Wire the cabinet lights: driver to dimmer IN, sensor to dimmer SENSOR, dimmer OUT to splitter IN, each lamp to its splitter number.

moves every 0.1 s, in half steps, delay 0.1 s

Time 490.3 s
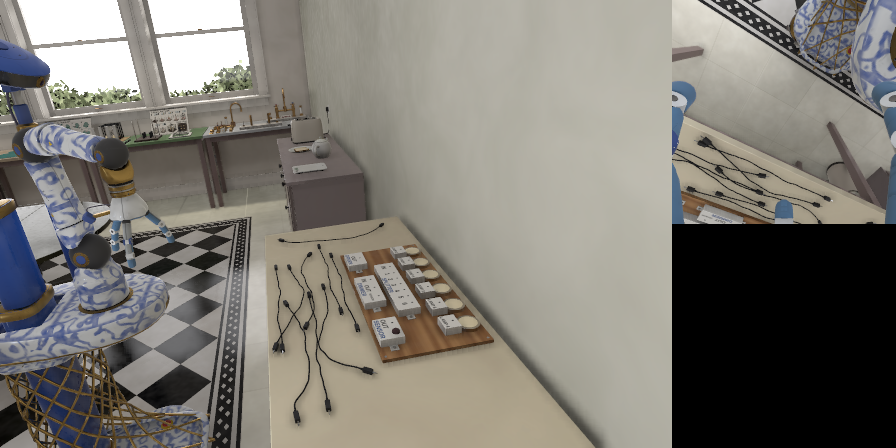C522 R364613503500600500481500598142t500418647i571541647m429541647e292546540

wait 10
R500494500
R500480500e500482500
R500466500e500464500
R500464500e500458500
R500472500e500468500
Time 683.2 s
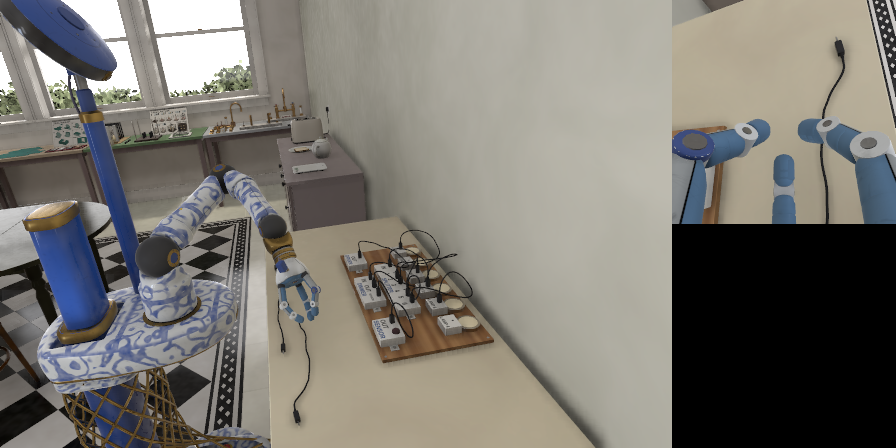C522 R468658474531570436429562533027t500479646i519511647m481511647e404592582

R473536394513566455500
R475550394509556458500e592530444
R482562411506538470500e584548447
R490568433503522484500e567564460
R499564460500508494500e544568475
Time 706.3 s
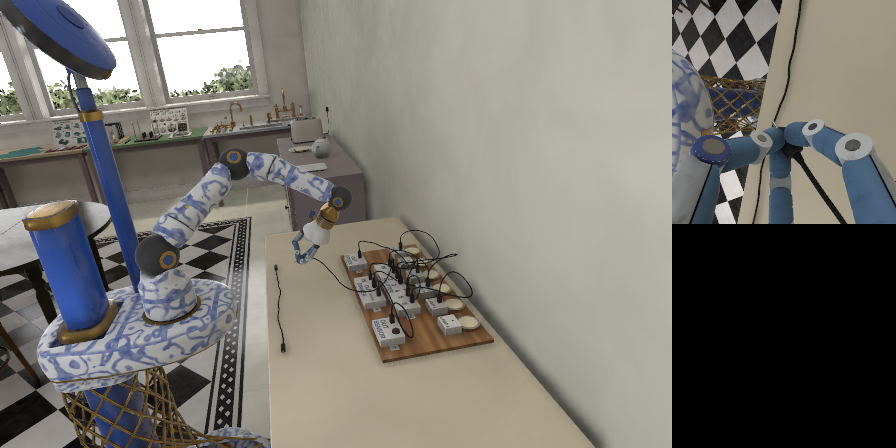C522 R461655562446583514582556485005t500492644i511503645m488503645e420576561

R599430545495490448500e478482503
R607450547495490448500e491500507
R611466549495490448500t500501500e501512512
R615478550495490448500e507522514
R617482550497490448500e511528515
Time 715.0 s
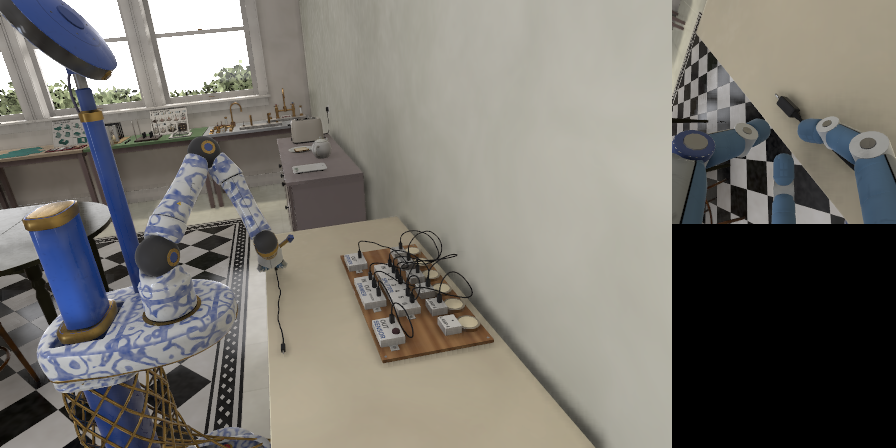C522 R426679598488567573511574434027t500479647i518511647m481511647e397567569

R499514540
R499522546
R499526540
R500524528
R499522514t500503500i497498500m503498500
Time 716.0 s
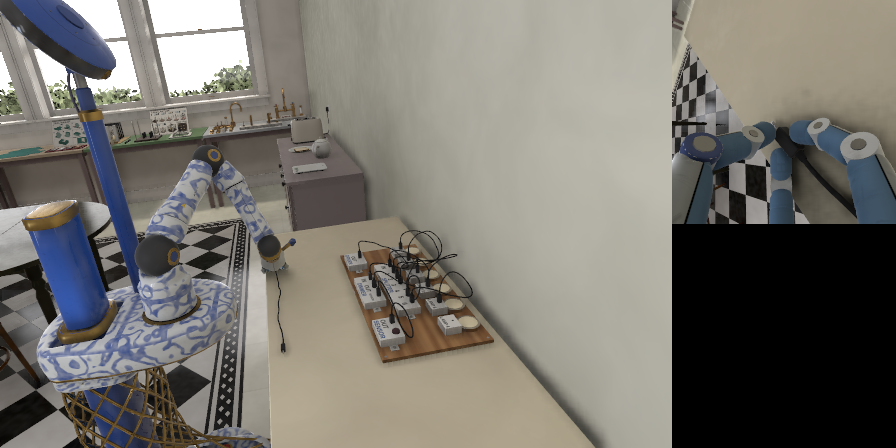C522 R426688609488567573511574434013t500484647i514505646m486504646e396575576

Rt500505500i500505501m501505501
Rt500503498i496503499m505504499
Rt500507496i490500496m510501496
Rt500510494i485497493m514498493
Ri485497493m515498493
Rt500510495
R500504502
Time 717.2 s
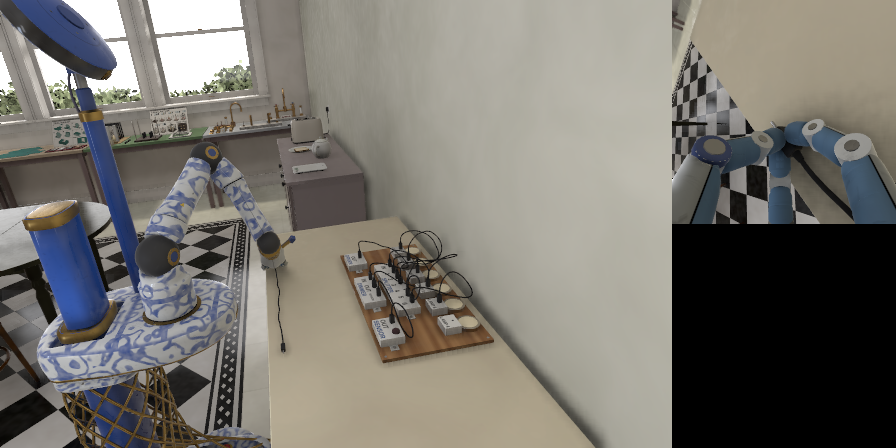C522 R426684609488567573511574434005t500492644i511503646m488503646e396572574

R500470500t500503498i484495491m516495491
R500482500
Ri484496491m516496491
hold
Rt500503499i485496492m515497492
R504496496
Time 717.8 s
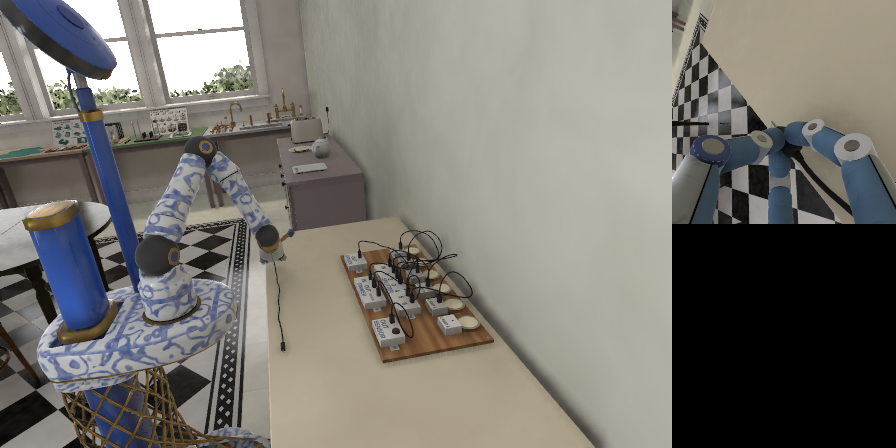C522 R426679610488567573511574434005t500492644i511503646m488502646e393567570

R521480481500498498500e503492490
R541458463498496496500i484496492m516496492
R560440446497486486500i484497491
R572426435496474474500m516497491
R579422429492462463500
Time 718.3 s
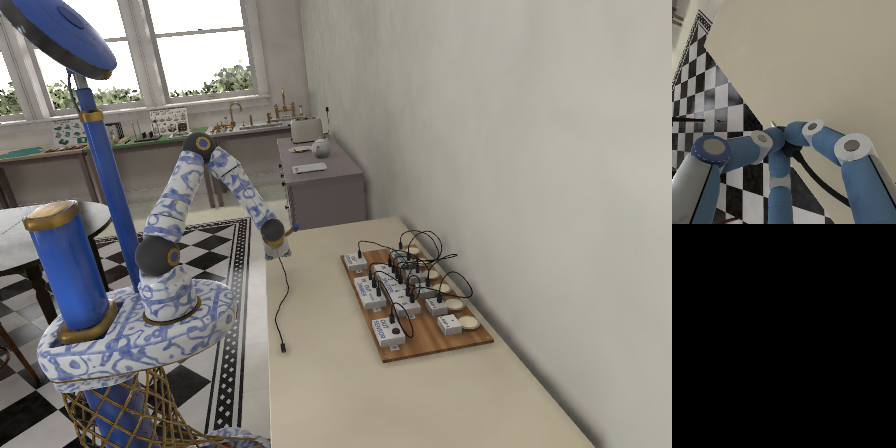C522 R434671603488568572518573434005t500492644i511503646m488502646e395562565

R581424429489452453500t500502499e504472462
R585432427489448449500e508482470
R589440428489448449500e518490473
R593448426489448449500e526496478
R595456424489448447500e533502482
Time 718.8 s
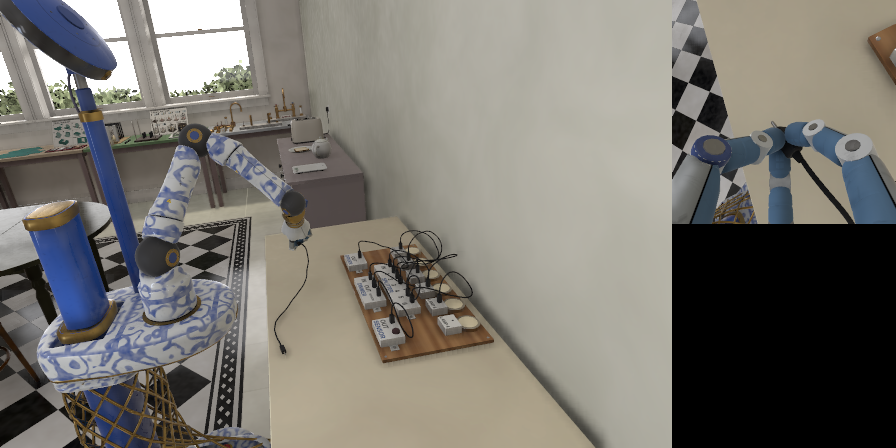C522 R456653583490578562570550448005t500492644i511503646m488503646e398555554

R595468426489448447500m517497491
R597474426489448449500i483497491
R601478424489448449500
R601480424491450449500t500501500e554520477
R599480424491448447500m517498491e554522473
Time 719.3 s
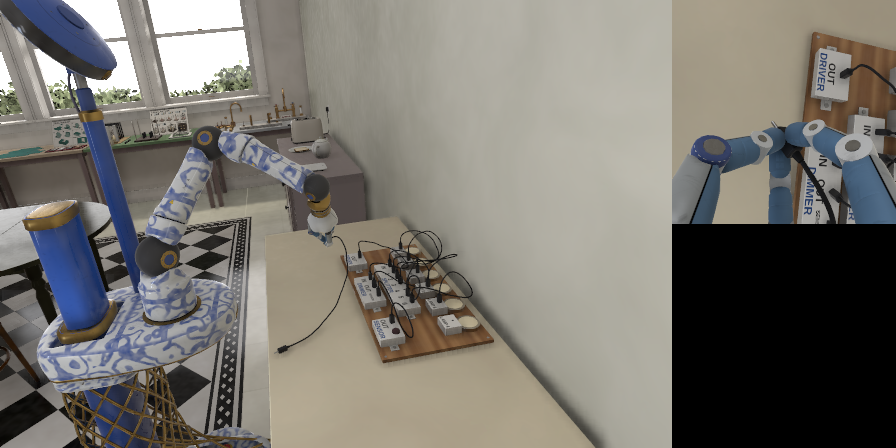C522 R480645565500585553598510484005t500492644i511503646m488503646e410558548

R599480424491448447500e554522465
R599480424489448447500m518498491e557524460
R599482424489450447500e557526454
R603482429491448447500t500507496i486495492m515495492e562534448
R604488439493450447500e564542444
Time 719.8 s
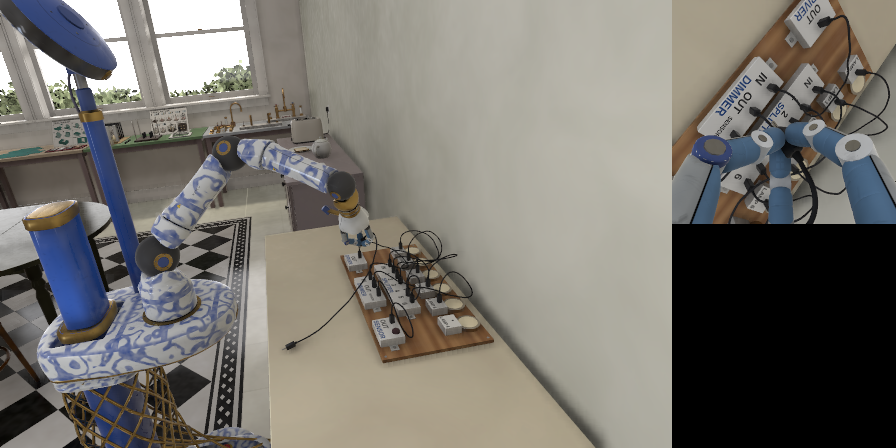C522 R510639542518585550584460537005t500492645i511504646m488503646e425564538

R602508475493454451500t500506497e559552456
R593534512493460457500e554560473
R562574532496474470500e540558497
R530608530499486482500e529552510
R511614519501494492500e523548512
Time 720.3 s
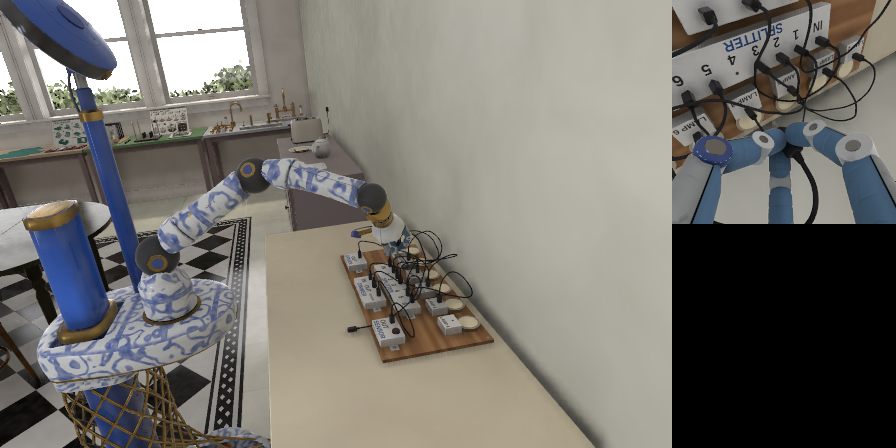C522 R535645537530579554544438566004t500493644i511504646m488503646e441579529

R503606510
R500588504
R498564504
R498532504
R500512502
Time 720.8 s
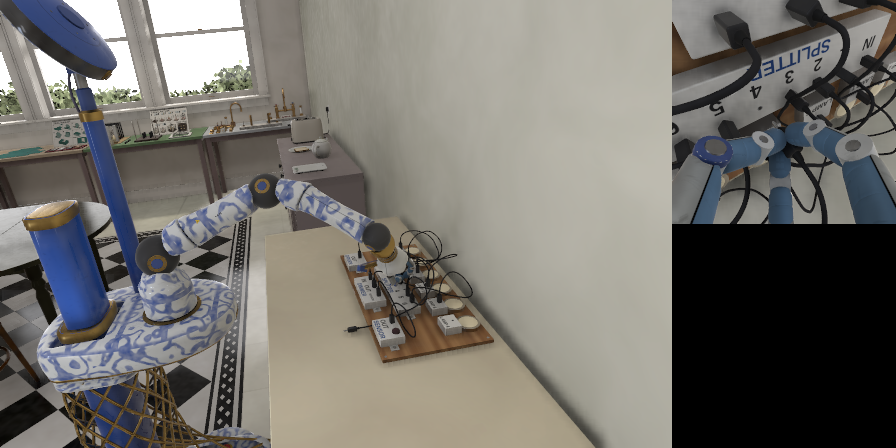C522 R536670540531578555540437567004t500493644i511504646m488503646e446590530

R500500500
hold
hold
R502510500496500500500
R504520498494500500500
R506520500
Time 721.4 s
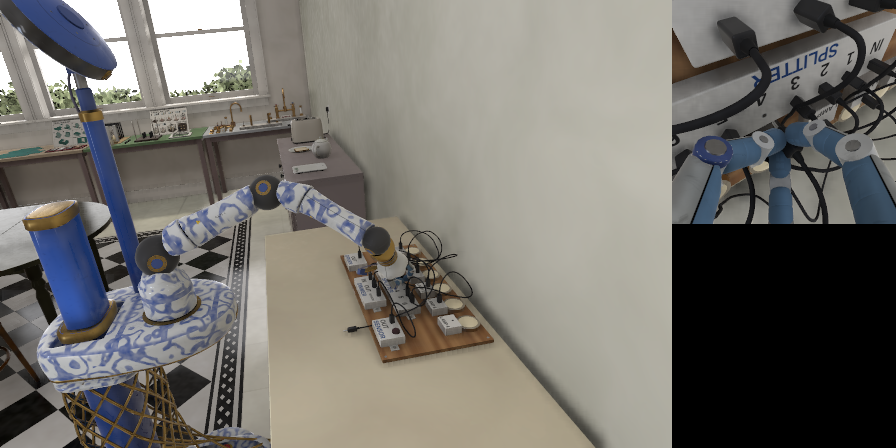C522 R536672540531578554540438567004t500493644i511504646m488503646e446591530

R506514500
R504512500
R500514500
hold
hold
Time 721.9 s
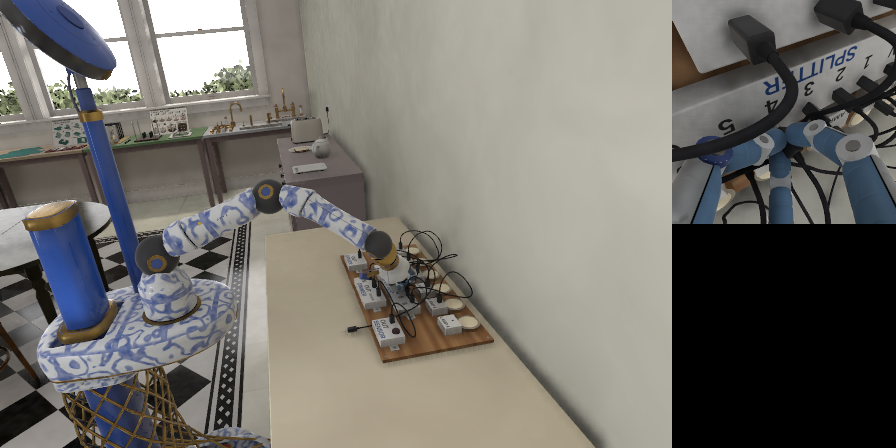C522 R537676540531579553540439568004t500494644i511504646m488503646e448594530

R500504502
hold
Rt500506496i484493491m517494491
R500508500t500508496i482492490m518493490
R498512498m519493490
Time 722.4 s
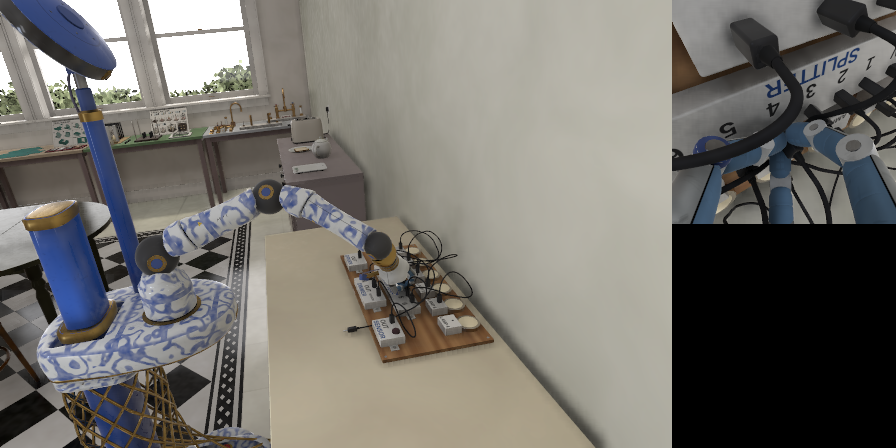C522 R537676540531579553540439568004t500494644i511504646m488503646e448594530

R498516500t500507496
R500518500t500507496i482491489m519492489
R500520500
R500520502
R500518502
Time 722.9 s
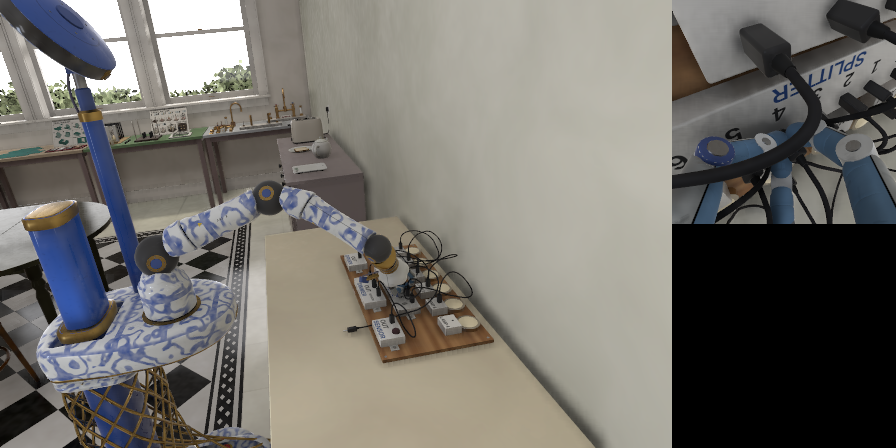C522 R537678540532579553539438568002t500496642i511504646m489504646e448595530

hold
hold
hold
R500504502t500503498i483493490m517493490
R500498500t500495501i492498495m508498495
R500498500t500487504i502504500m499503500
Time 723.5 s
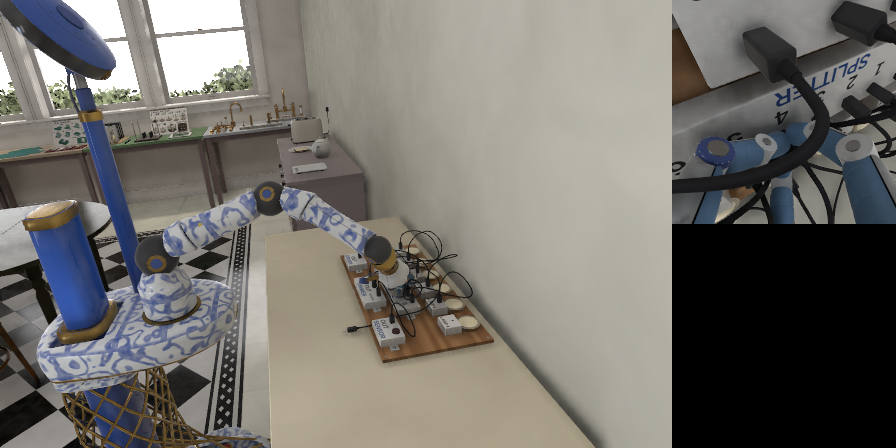C522 R537679540531579553540439568003t500496642i511504646m489504646e448595530

R500498500t500486504i505506501m495506501
R498492498t500489503i505506501m495506501e497500508
R498488496t500489503i504504501m496505501e498496504
R496480494500500502500t500491503i502501500m497503500e494488502
R493468488t500490502i502501500m498501500
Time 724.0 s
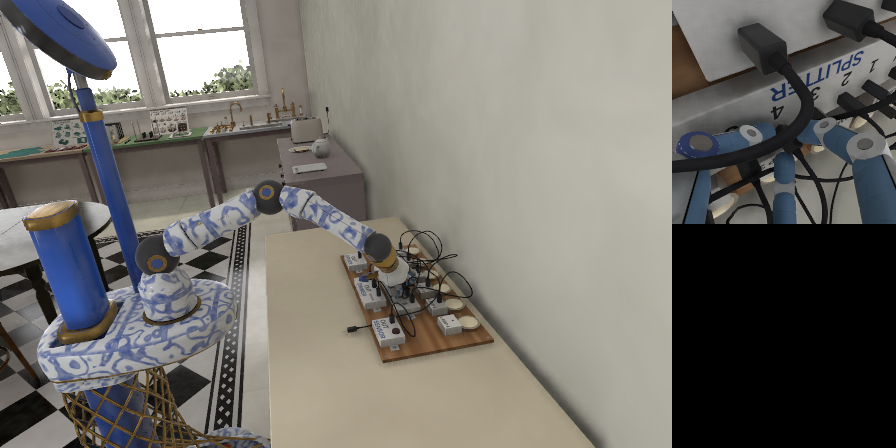C522 R537677539531579553540439568023t500481646i517510647m483511647e448594530

R487450479t500497500
R482434469500500500500t500501499
R475420456t500503499
R471410450
R473410452e473450488
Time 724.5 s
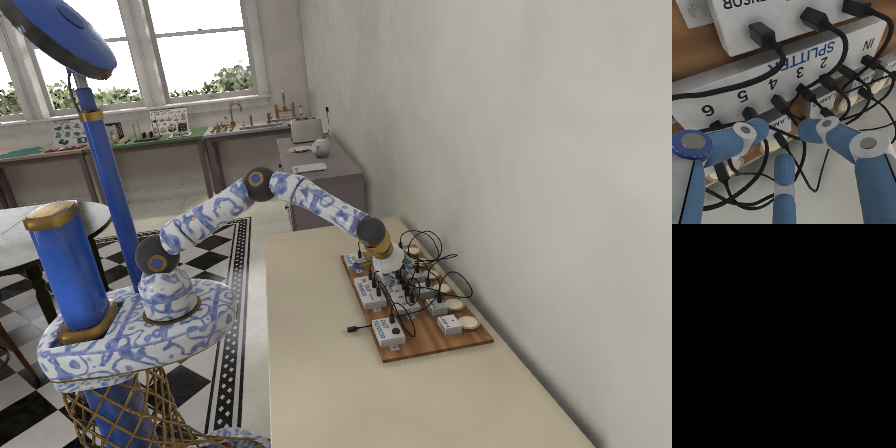C522 R532661531531579553540439568027t500478647i518510647m482511647e444584528

R475416456
R478430465
R482446471
R489470483
R496488494
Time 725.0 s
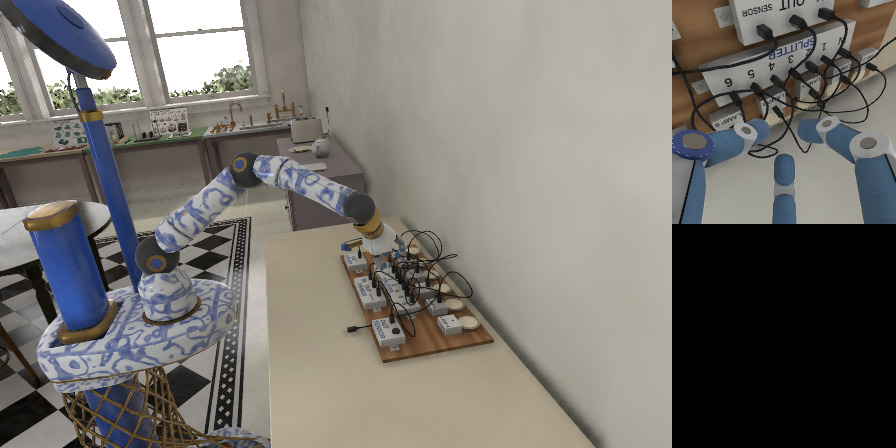C522 R526642521531579553540439568027t500478646i518511647m482511647e437572525

hold
hold
hold
B506500500
B515500500
B523500500
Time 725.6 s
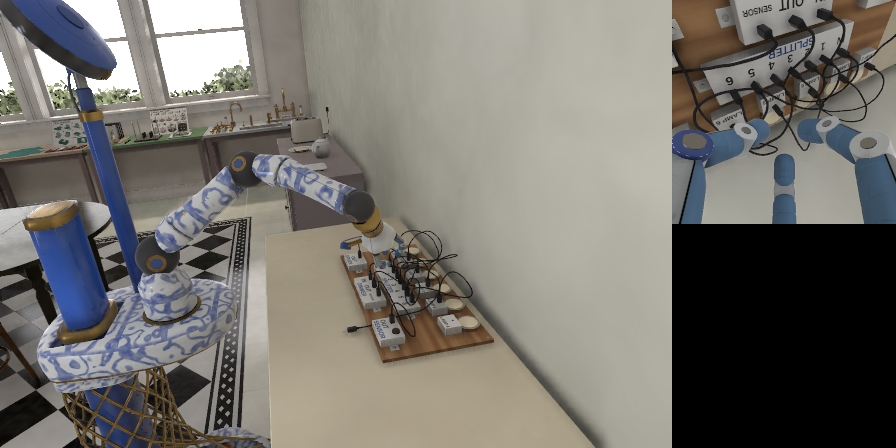C522 R526641521531579553540439568027t500478646i518511647m482511647e438572524

B524500500
R500500500 B519500500
hold
hold
hold
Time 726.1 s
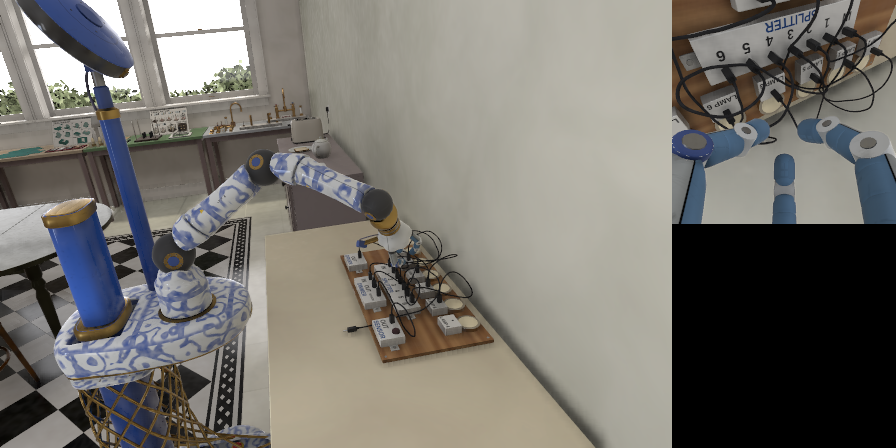C522 R537642523530579553540439568027t500478646i518511647m482511647e447572526

hold
hold
hold
hold
R483512487491504507500
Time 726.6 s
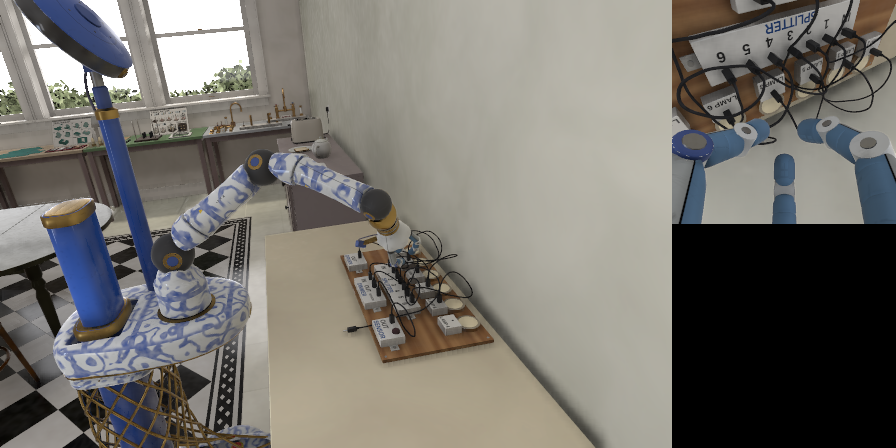C522 R536642523531579553540439568027t500478646i518511647m482511647e447572526

R466522476479510519500
R464522476466518532500
R469518482455526539500
R471520482451534541500
R467522480453540539500e510548559
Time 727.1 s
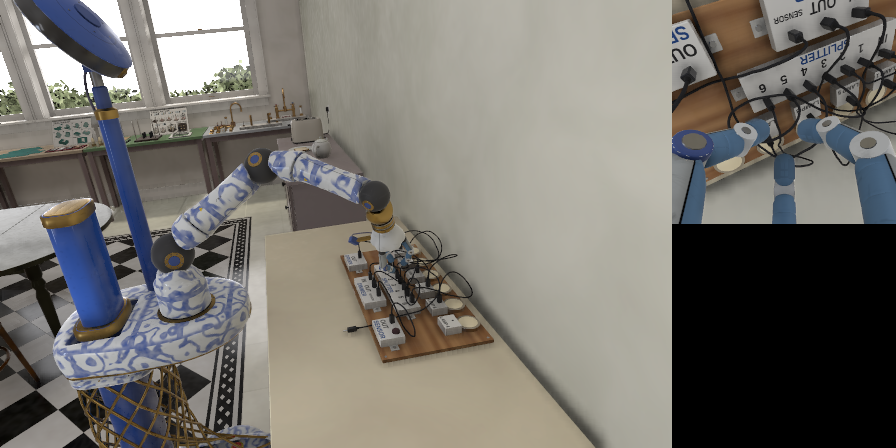C522 R529647517518594530559465573027t500478646i518511647m482511647e446573533

R458532471464552530500
R448544465475564520500
R444550462489568517500
R448552465497566522500
R460552471496556538500e541562481
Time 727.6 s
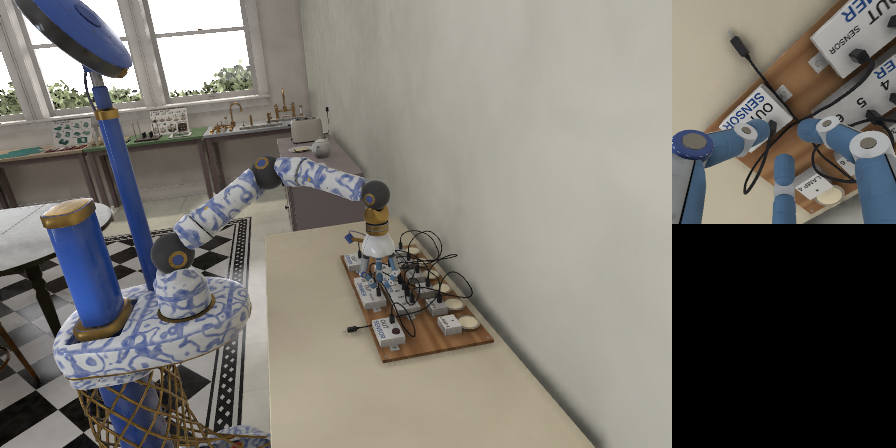C522 R516657508498600501592502539027t500478646i518511647m482511647e447581545

R471548482493544552500e563590456
R479550489490536561500
R477554488490528559500
R477556490494516538500
R480552497499506516500
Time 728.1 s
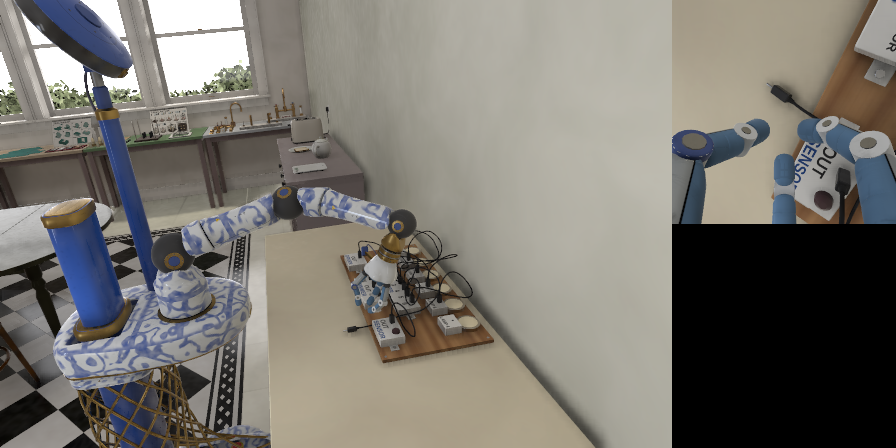C522 R507670503455589502589545499027t500478646i518511647m482511647e460603532

R488532501
hold
hold
hold
R484514505499502510500
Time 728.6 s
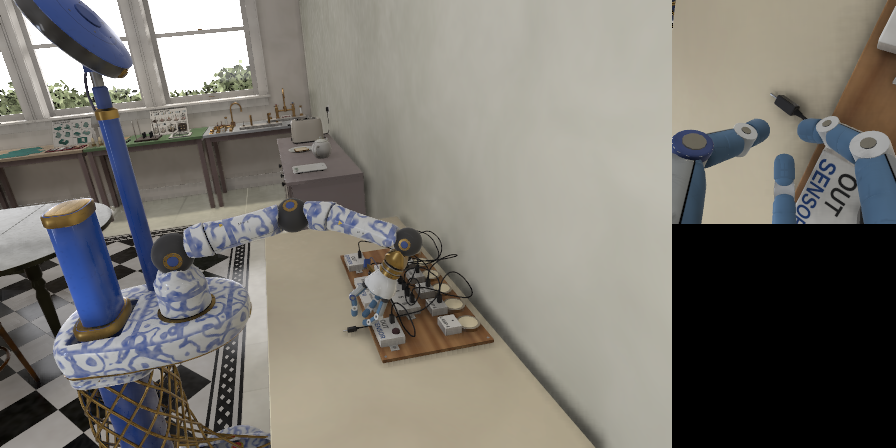C522 R504677503448586503585552496027t500478646i518511647m482511647e462608530

R467528510501502522500
R465536512502504526500
R471536510502504526500e508536468
R480530505501502518500e506524472
R488524501t500502500i498499500m503498500e503510490
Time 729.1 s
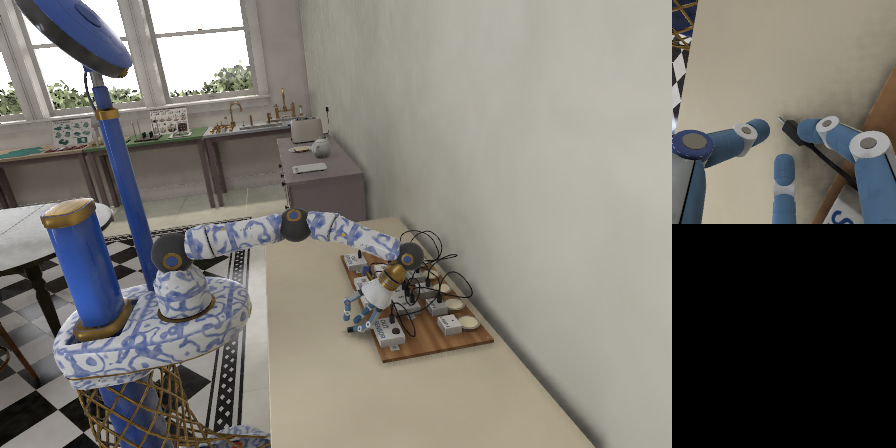C522 R497683505434575505575566495027t500478646i518511647m482511647e463616526

R494520502t500505500i496498500m504497500
R500516502i496498500m505497500
R500516500t500505500i496498500m505498500
R500516500t500505500i496500500m505500500
Rt500505500i496502501m504501501
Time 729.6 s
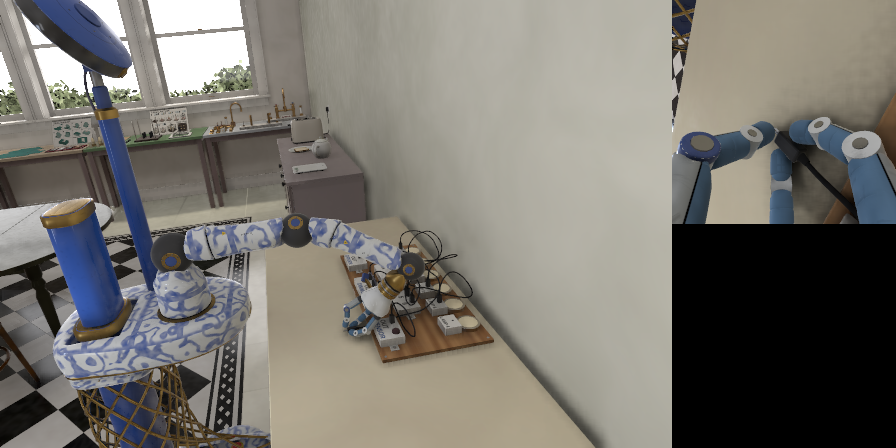C522 R496688506432573505573568495014t500483646i514504645m487504646e464618525

Rt500502500i501506502m499505501
Rt500503498i496503499m505503499
Rt500508495i491500496m510500495
Rt500510494i487498494m514497493
Rm513498494
Rt500509496
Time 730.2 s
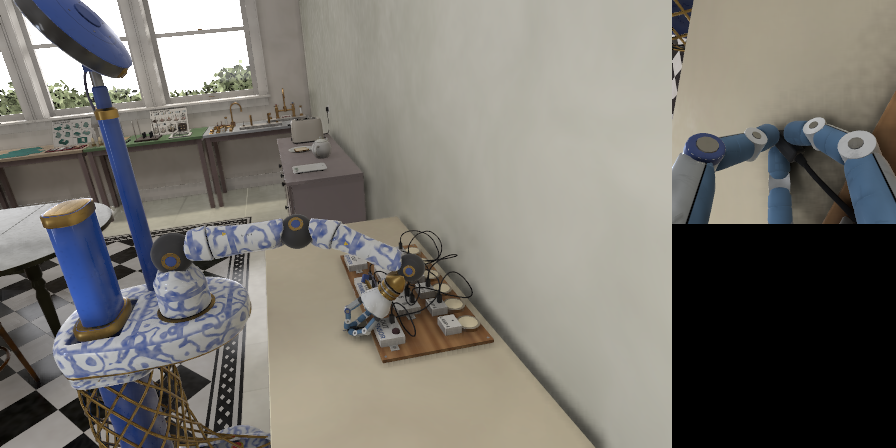C522 R496689506432573505573568495009t500487646i512502644m488502645e464619524

Ri488499495
R498496498
R498482498
R500468500
R500460500t500503498i487496493m514495492
R500464500
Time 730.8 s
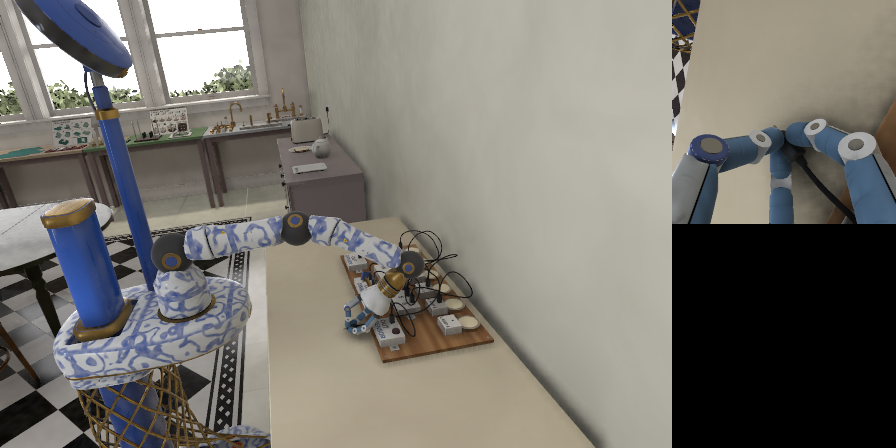C522 R496685505432573505573568495006t500491644i512504645m489503645e464616525

R500472500
R500482500t500503499
Rm515496493
hold
Ri486496493
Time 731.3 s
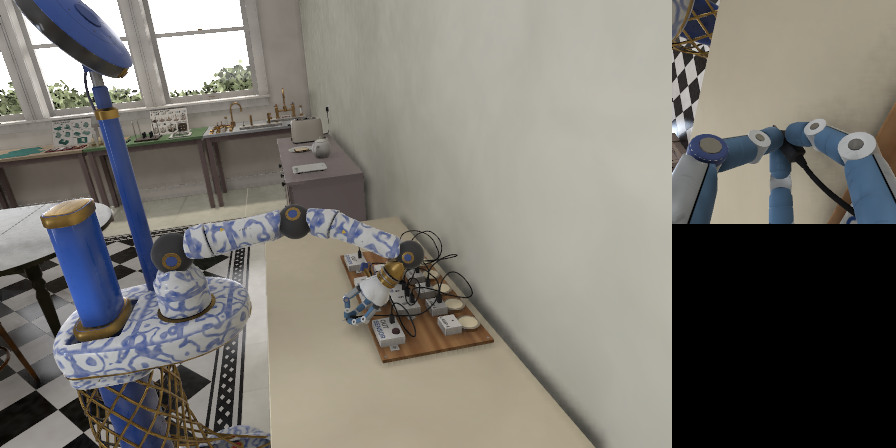C522 R496679506432573505573568495006t500491644i512503645m489503645e463612526

R500502500m515496492
R500510500
R500518500
R500520500t500502499
R500522500
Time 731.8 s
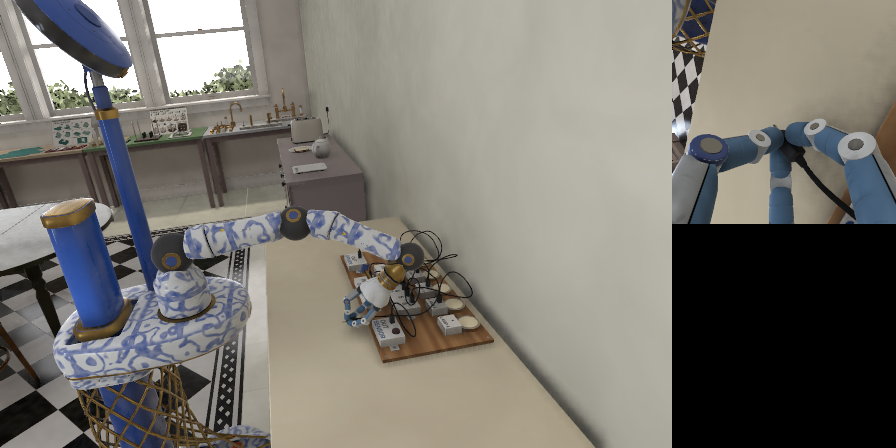C522 R496681506432573505573568495006t500491644i512503645m489503645e463613526

R500522500m516497491
R500520500i489497495m512497494
R500512500t500501499i496499498m504499498
Rt500499500i500501500m499500500
R500500500i501501500m499501500
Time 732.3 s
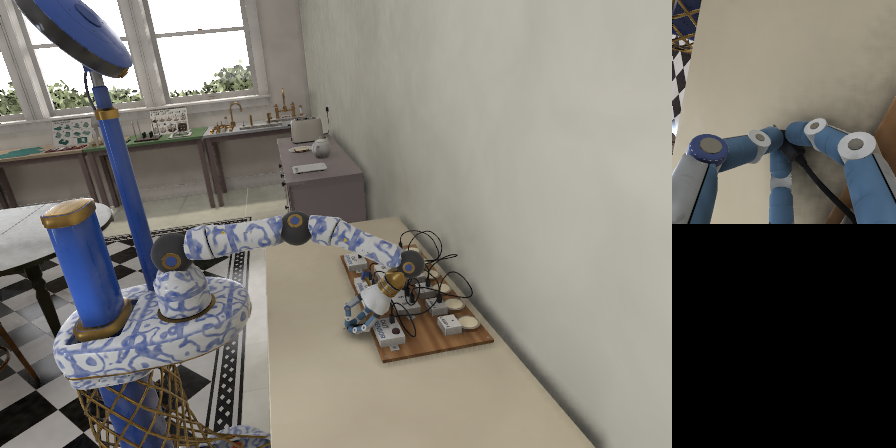C522 R496686506432573505573568495007t500490644i512503645m488503645e464616525

Rt500498500i501501500m499501500
Rt500497500i502501500m498501500
Rt500493501i505503500m495504500
Rt500493501i505505500m495505500
Rt500494502i503504501
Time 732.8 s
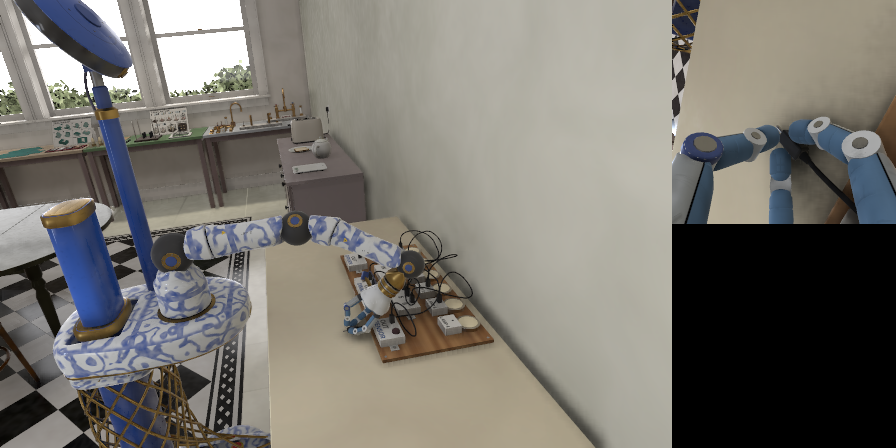C522 R496686506432573505573568495015t500486645i515505645m485505646e464616525

Rt500496501i501503501m498503501
Ri500502501
hold
Rm500501500
hold
R502496500
R510480499500500496500
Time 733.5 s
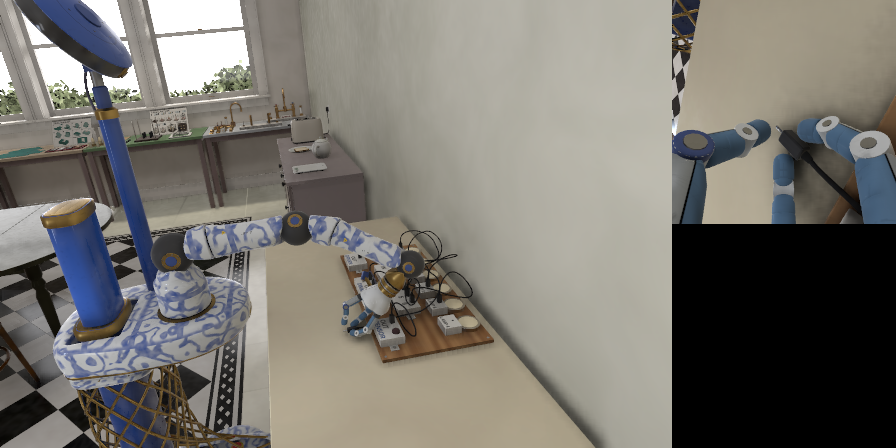C522 R496686506432573505573568495026t500479646i518510647m481510647e464616525

R520462495499500490500
R529454492499500480500
R533456490498500474500e489450519
R529464492497500478500e491464515
R524474494499500484500
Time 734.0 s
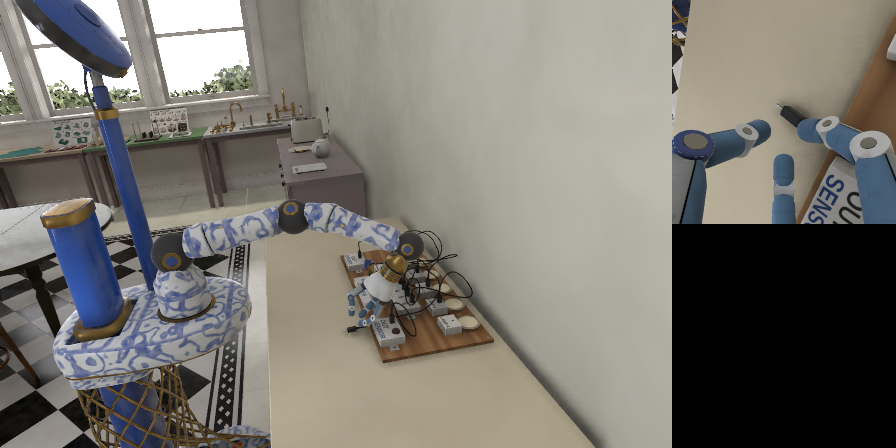C522 R503677504444583504583556494026t500479646i518510647m481511647e463608526

R514486497
hold
R500500500
hold
R496502500
R482518505499500510500
